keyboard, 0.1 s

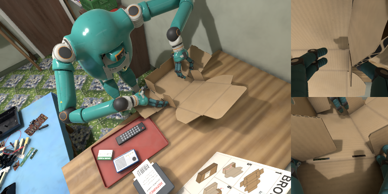R -40 679 488, 74 46 50, 57 -4 -82, 126, tips 0 -88 136, 12 89 137, -12 83 140. L 148 645 599, 30 86 -42, 81 0 58, 50, tips 0 34 146, 12 -33 147, -12 -33 146. Base. Camera 1523, -13 81 57, 99 16 0

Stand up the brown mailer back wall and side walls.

R> thumb 0 2 0 middle 0 -2 0 L> a2 r14 w3 x1
